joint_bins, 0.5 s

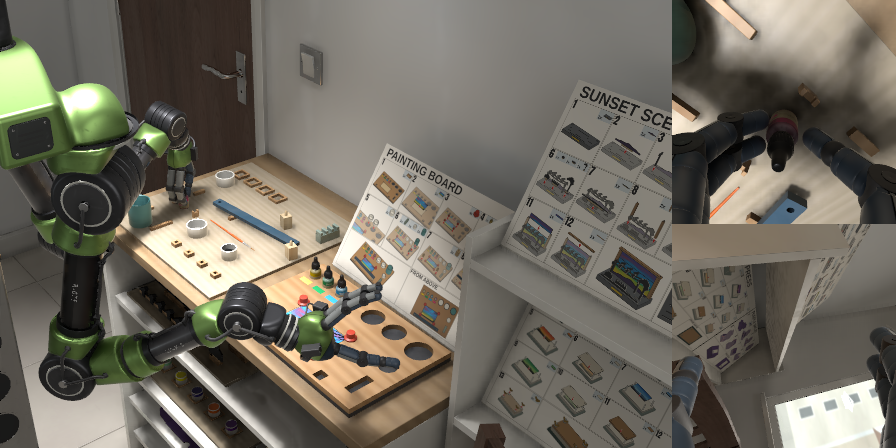R joints 46 -20 141 1 -58 -1, 397 -549 1040, 68 -69 24, -17 17 97, 126, tips 0 -75 146, 12 74 147, -12 74 147. L joints 11 13 114 -14 -92 -160, 537 335 861, -4 -4 -100, 81 58 -6, 27, tips 0 23 145, 12 -20 146, -12 -21 146. Torso joints 531. Base. Camera -435 -1418 1952, 55 66 -51, 77 -64 1

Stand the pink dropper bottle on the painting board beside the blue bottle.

128 128 128 128 128 128 255 128 128 128 128 128 128 128 128 128 128 128 128 128 128 128 8 128 125 127 128 130 127 128 130 127 128 128 128 128
